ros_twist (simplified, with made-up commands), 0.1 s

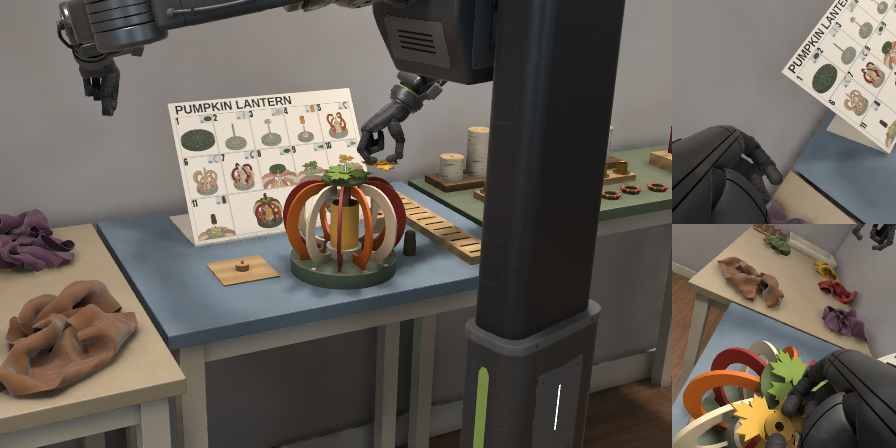R 309 -69 1009, -19 10 -98, 55 84 -3, 9, tips 14 24 91, 15 52 91, 5 38 54, -8 35 48, -18 34 44. L 578 329 1110, 0 -1 -100, -82 57 0, 19, tips 14 -17 91, 14 -61 92, 5 -36 62, -8 -33 56, -18 -33 50. Base. Camera -823 1020 1472, 71 -61 -35, -65 -76 1

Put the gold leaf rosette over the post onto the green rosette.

right_twist: {linear: {x: 0.119, y: 0.160, z: 0.056}, angular: {x: -0.02, y: 0.06, z: 0.60}}
right_gripper: {position: 0.000}
right_thumb: {thumb_x: 0.000, thumb_y: 0.000, thumb_z: 0.000}
right_index: {index_x: 0.000, index_y: 0.000, index_z: 0.000}
right_middle: {middle_x: 0.000, middle_y: 0.000, middle_z: 0.000}
right_ring: {ring_x: 0.000, ring_y: 0.000, ring_z: 0.000}
right_little: {little_x: 0.000, little_y: 0.000, little_z: 0.000}
left_twist: {linear: {x: -0.004, y: 0.006, z: -0.001}, angular: {x: 0.00, y: 0.00, z: 0.00}}
left_gripper: {position: 0.019}
left_thumb: {thumb_x: 0.000, thumb_y: 0.000, thumb_z: 0.000}
left_index: {index_x: 0.000, index_y: 0.000, index_z: 0.000}
left_middle: {middle_x: 0.000, middle_y: 0.000, middle_z: 0.000}
left_ring: {ring_x: 0.000, ring_y: 0.000, ring_z: 0.000}
left_little: {little_x: 0.000, little_y: 0.000, little_z: 0.000}
cmd_vel: {linear: {x: 0.000, y: 0.000}, angular: {z: 0.00}}
